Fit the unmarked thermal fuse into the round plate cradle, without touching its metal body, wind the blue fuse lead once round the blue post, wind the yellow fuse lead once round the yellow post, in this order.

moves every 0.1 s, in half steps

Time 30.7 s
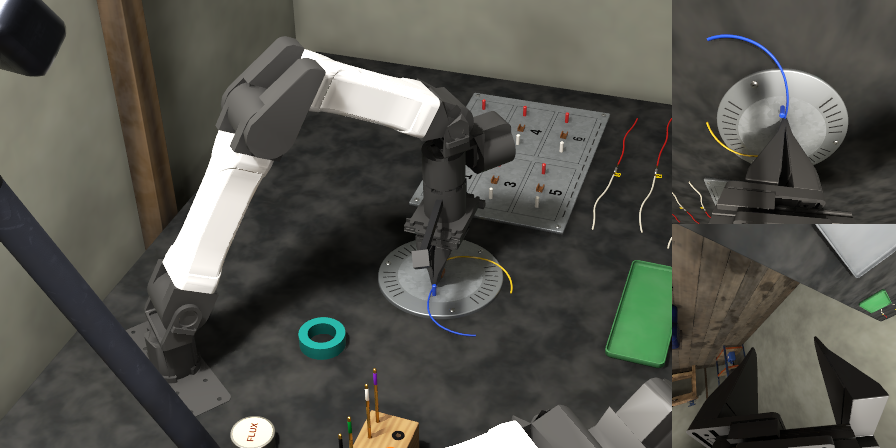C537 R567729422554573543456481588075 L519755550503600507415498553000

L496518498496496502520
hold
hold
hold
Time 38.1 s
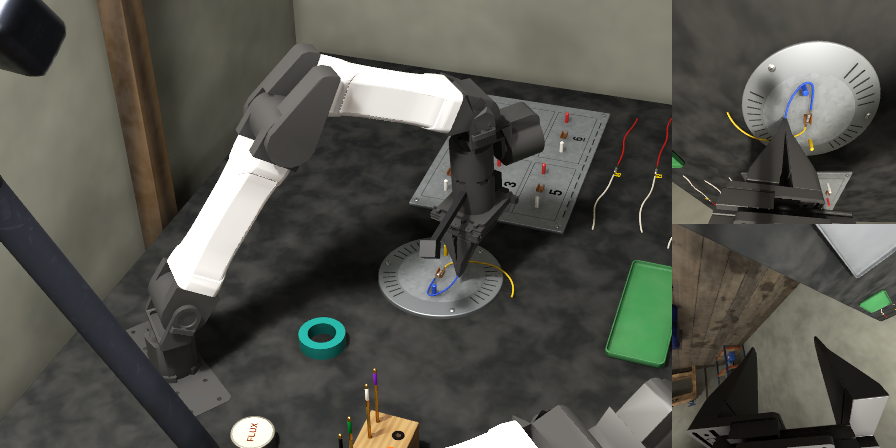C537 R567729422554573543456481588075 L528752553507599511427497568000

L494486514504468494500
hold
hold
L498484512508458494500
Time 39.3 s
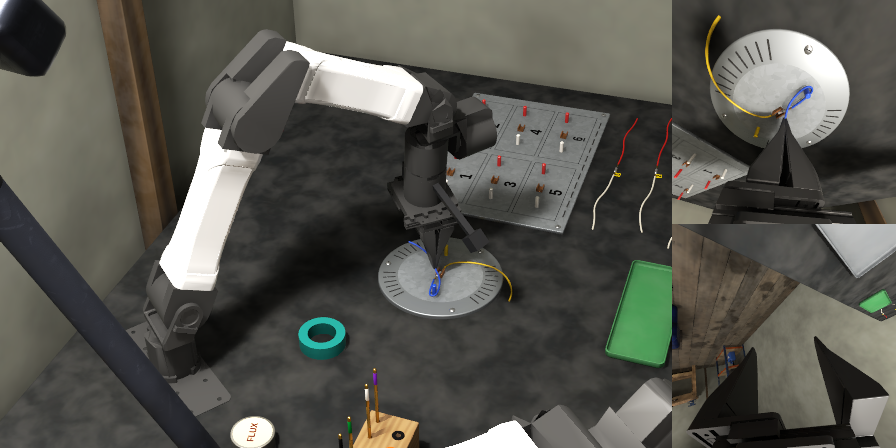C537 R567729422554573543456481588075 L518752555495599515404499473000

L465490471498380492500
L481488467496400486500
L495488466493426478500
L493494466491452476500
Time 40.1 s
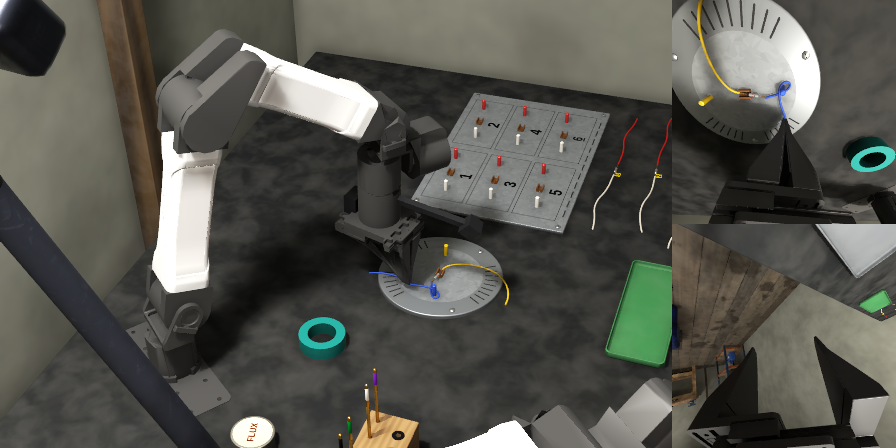C537 R567729422554573543456481588075 L509753546497600506433502426000

hold
hold
hold
hold
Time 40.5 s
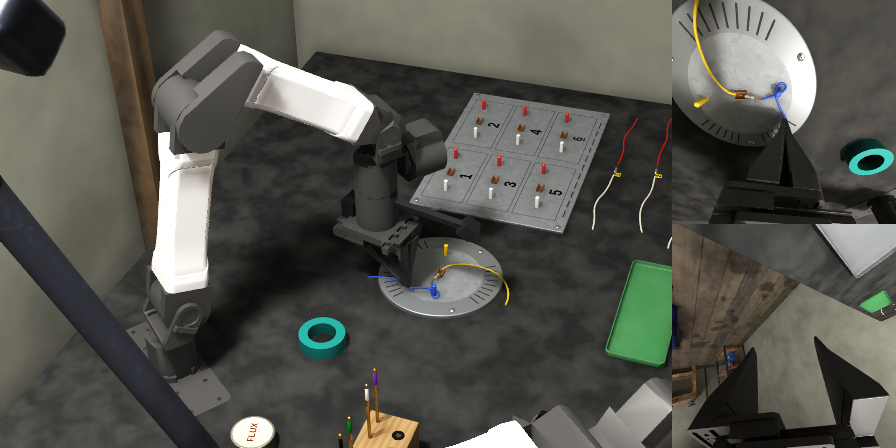C537 R567729422554573543456481588075 L509753545499600505433503425000

hold
L512496506490526488500
L520498511481548481522
L521500523479554479500
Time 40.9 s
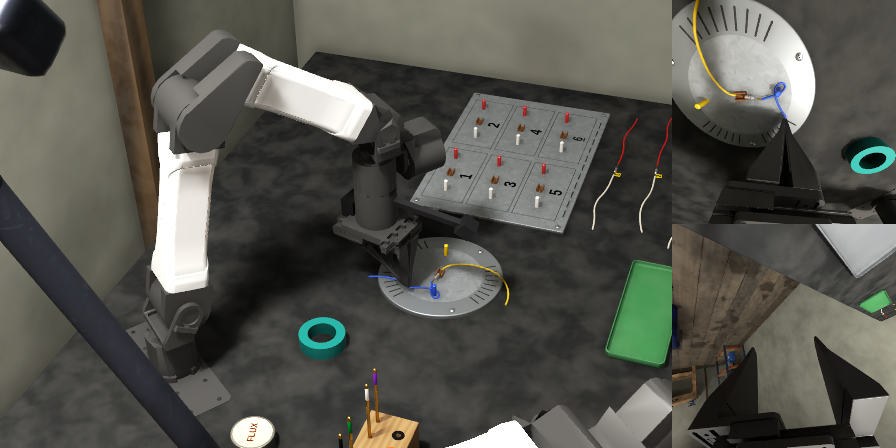C537 R567729422554573543456481588075 L509753546501600502430502429005

L519502529479546481500
L508494516484534486500
L498482498488526492500
L500464494498538490500
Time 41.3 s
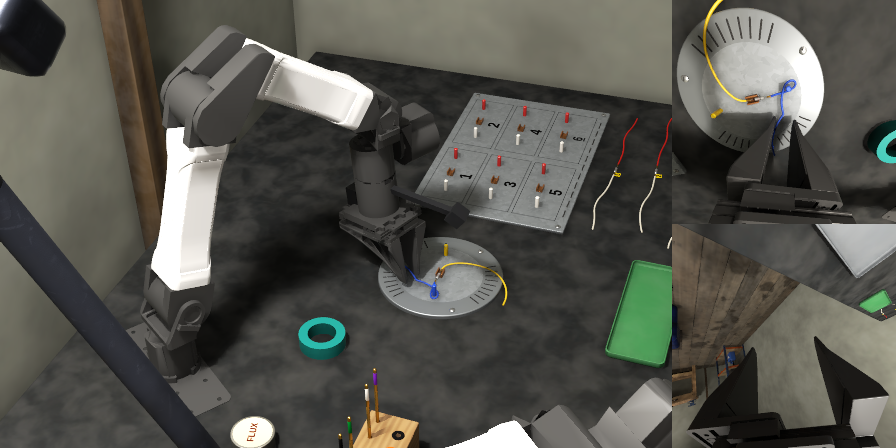C537 R567729422554573543456481588075 L510753550507600494419503441022

L506452498510558484500
L512444508523590473500
L518442515535620467500
L527450525545644469500
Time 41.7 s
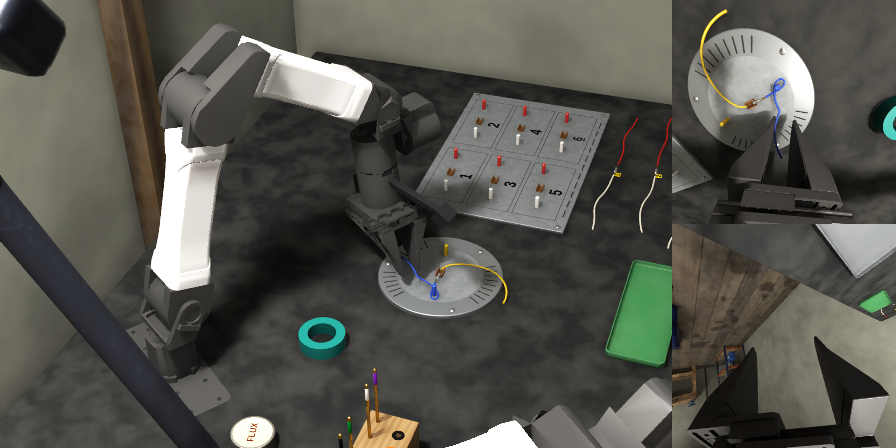C537 R567729422554573543456481588075 L510749549511599496406509467022

L539464533551658475500
L551472535555666480500
L557478532556668490500
L551488527552668503500
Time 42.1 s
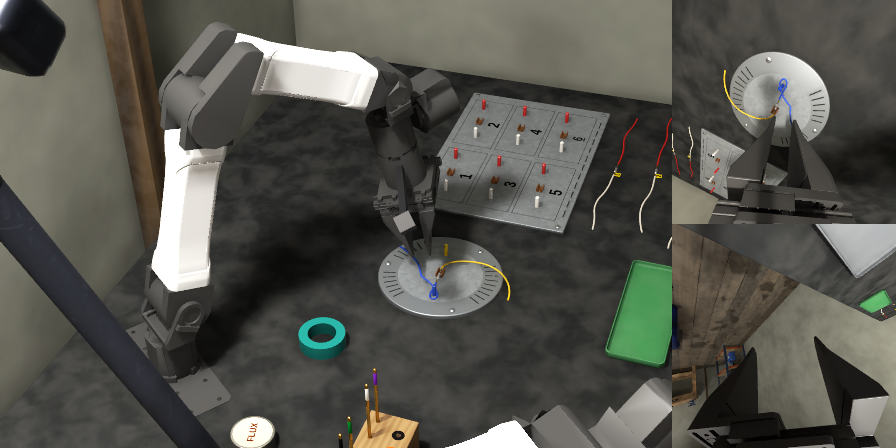C537 R567729422554573543456481588075 L516743552524597505410520538022

L545498521548670517500
L540502517545670527500
L538506513541670537500
L540508513535672545500
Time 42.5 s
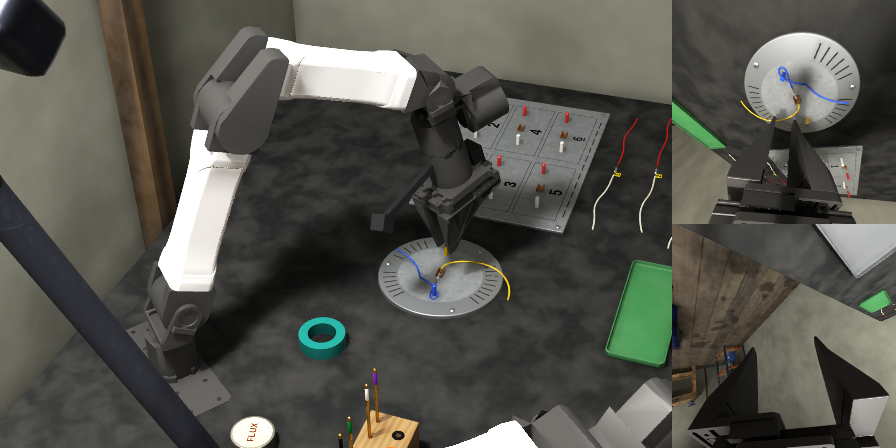C537 R567729422554573543456481588075 L525742553525596508460502592022

L538512513529674551500
L540516511522676557500
L542524507516676560500
L552534503510666556500
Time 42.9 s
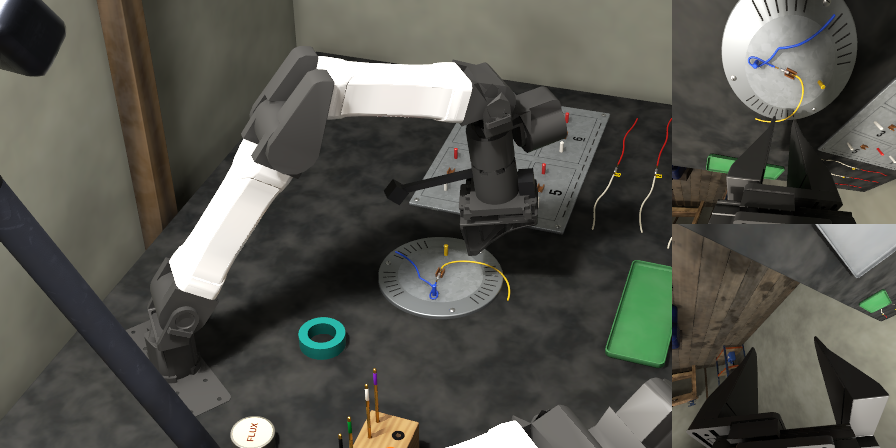C537 R567729422554573543456481588075 L536743554513599508536488593022

L560542500505648550500
L546544499503620542500
L524540497501588534500
L498528498501558528500
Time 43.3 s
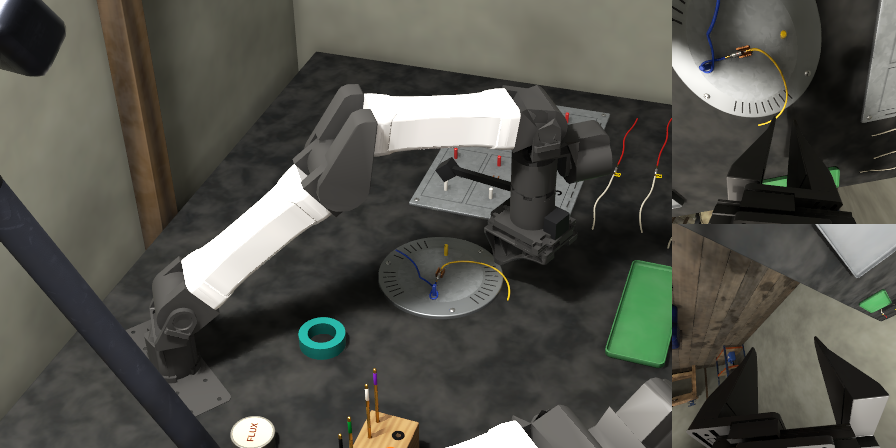C537 R567729422554573543456481588075 L546748554501600508583495556022

L490516500
hold
hold
hold
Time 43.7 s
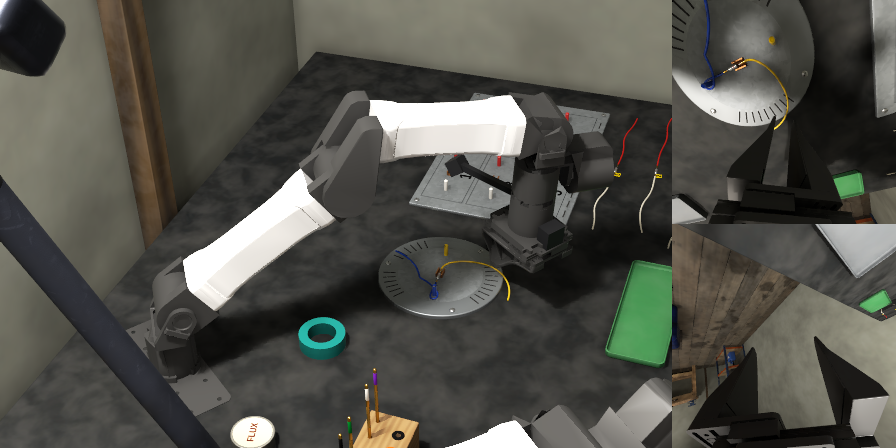C537 R567729422554573543456481588075 L545749553495600507589501545022

L514504510502496492495
L524502515501484480500
L517504520501474474497
L499510518501470472500
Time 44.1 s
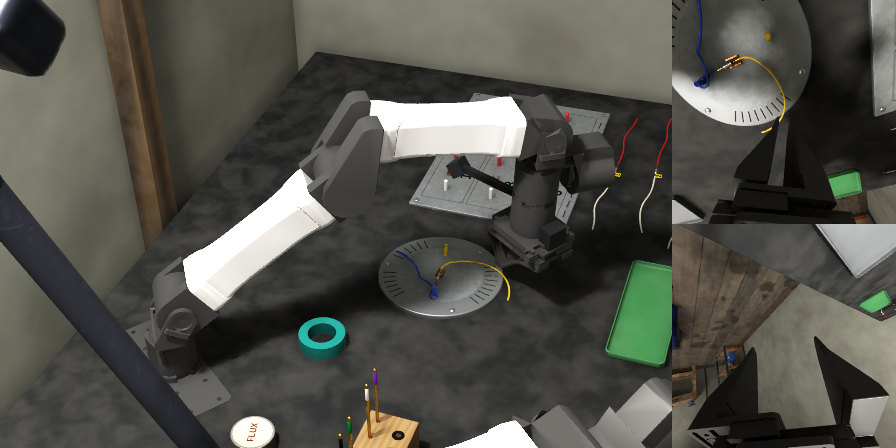C537 R567729422554573543456481588075 L546751554498600508588498547014

L488508516499472478500
L498502514
L514500510501486482500
L514514504500492488500
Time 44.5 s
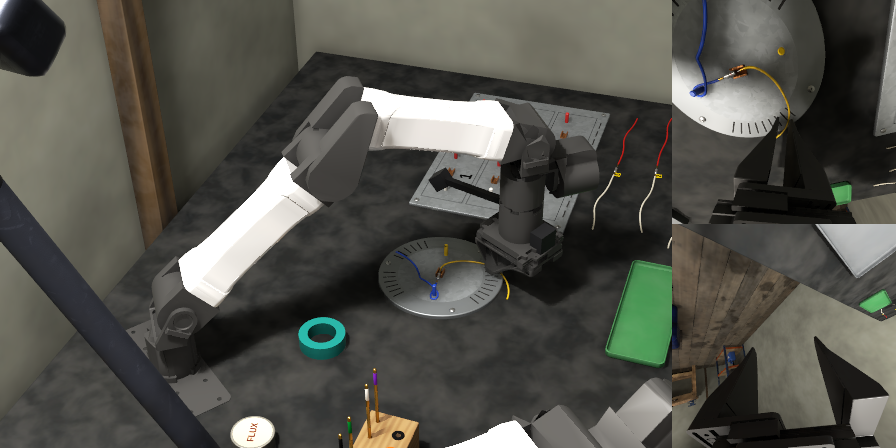C537 R567729422554573543456481588075 L543754556502600508583494556014

L508520500498494494500
L502526498498496498500
L502526496
L502526496498498500496
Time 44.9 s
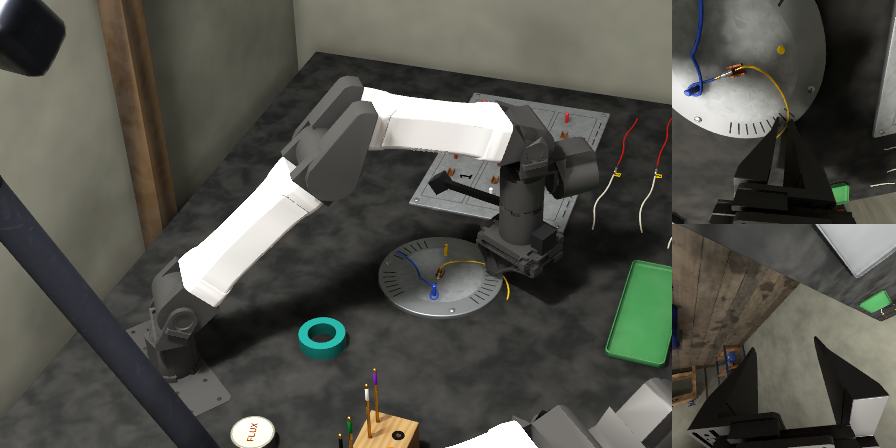C537 R567729422554573543456481588075 L543755556503600508582493556014

hold
L502526500498498498497
hold
L506524502498498498497
